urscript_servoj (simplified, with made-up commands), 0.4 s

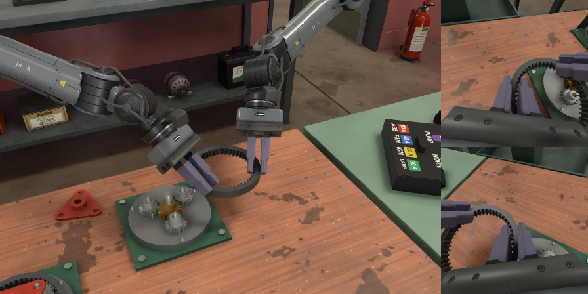R joints 3 43 -62 110 9 -31 -148, 379 -73 115, 61 46 -64, 60 -80 0, 16. L joints 5 36 -71 109 26 -38 -153, 371 40 114, 67 -37 -64, -48 -88 -1, 16. Torso joints 617. Base. Camera 944 -291 658, -74 32 -60, 40 92 0
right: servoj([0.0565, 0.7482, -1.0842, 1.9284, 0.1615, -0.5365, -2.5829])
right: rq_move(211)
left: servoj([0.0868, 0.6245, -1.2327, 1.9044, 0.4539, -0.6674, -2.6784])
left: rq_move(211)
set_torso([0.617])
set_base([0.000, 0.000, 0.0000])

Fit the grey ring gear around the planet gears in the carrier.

right: servoj([-0.0116, 0.9252, -1.0359, 1.9581, 0.1989, -0.4332, -2.4841])
right: rq_move(255)
left: servoj([0.1557, 0.4412, -1.2768, 1.7795, 0.3987, -0.6922, -2.7139])
left: rq_move(254)
